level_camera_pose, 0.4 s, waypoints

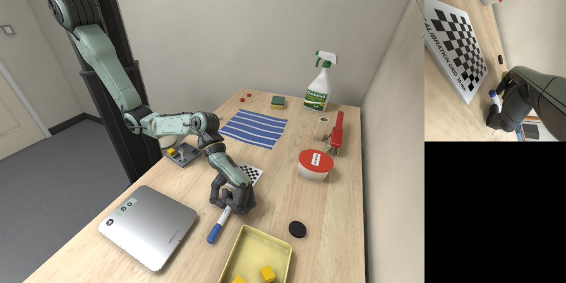R 22 487 310, -24 79 -57, 86 -10 -50, 15, tips 21 32 128, 23 80 130, 8 53 89, -13 49 80. Camera 491, -3 61 79, 100 5 0
R506622328476579443586490450015t500500500i500500500m500500500r500500500

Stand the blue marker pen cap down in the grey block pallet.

R506622327476579443586490450008t502504501i501492500
